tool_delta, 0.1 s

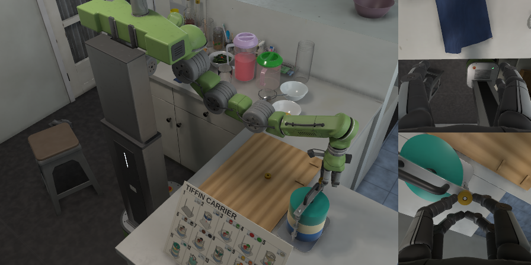R 417 1049 907, -1 100 -1, 21 1 98, 23, tips 18 -19 146, 18 21 147, -18 6 143, -18 -7 143. L -160 1102 1852, 0 100 0, 75 0 -66, 126, tips 18 74 147, 18 -74 147, -18 -74 147, -18 74 147. Base. Camera 1253, -3 66 75, 100 5 0

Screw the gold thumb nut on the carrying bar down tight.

R502508500500500444502t500499500i500500500m500501500r500499500 L500500500 B500500500
